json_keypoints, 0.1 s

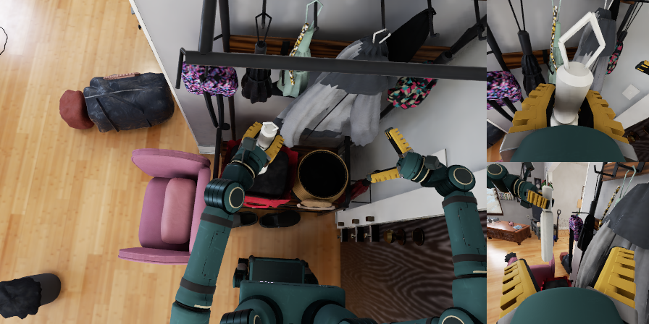R 566 -139 962, 34 94 -7, 91 -31 25, 87. L 580 147 1011, 83 -46 -32, -49 -87 -3, 33. Camera 324 193 1778, 23 1 -97, 6 -100 0
{"right": {"points": [525.2, -251.7, 969.9, 517.2, -122.4, 947.9, 615.1, -156.0, 975.2]}, "left": {"points": [480.5, 201.7, 1048.9, 567.0, 123.8, 1009.7, 593.0, 169.6, 1011.5]}}

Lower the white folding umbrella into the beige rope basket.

{"right": {"points": [525.0, -251.9, 969.9, 517.1, -122.6, 948.0, 614.9, -156.2, 975.3]}, "left": {"points": [493.8, 166.9, 1011.2, 577.8, 88.3, 970.8, 601.2, 124.1, 972.4]}}
